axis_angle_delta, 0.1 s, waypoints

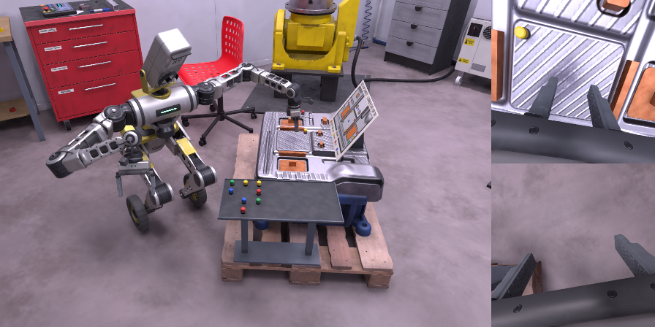R 388 -283 613, 39 -23 -89, -50 -87 0, 110. L 268 638 544, 10 11 -99, 75 -66 0, 43. Base. Camera 1522 -571 1505, -67 47 -57, 58 82 -1

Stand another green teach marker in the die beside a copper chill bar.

right rotation: 0.53 -0.76 0.37 0.2
left position: 4.7 -14.6 0.1; rotation: -0.06 0.00 -1.00 13.7
base: 0.0 0.0 0.0
